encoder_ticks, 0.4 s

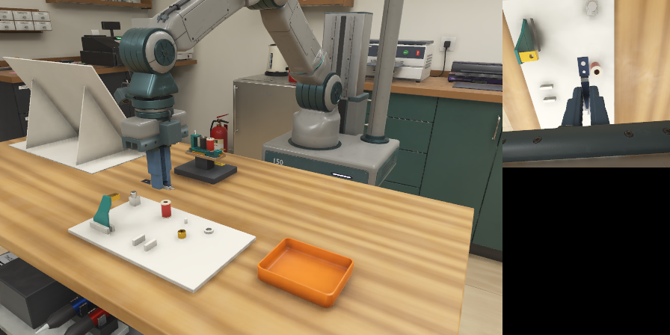R joints 7 41 4 76 -2 63 -93, 663 -47 94, -1 1 -100, -100 1 1, 9. Torso joints 453. Base. Camera 1090 413 353, -79 -50 -36, -54 84 1
2125,2518,2089,2912,2022,2769,993,9,453,0,0,2048

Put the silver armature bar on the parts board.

2089,2674,2092,2681,2014,2840,1023,0,453,0,0,2048
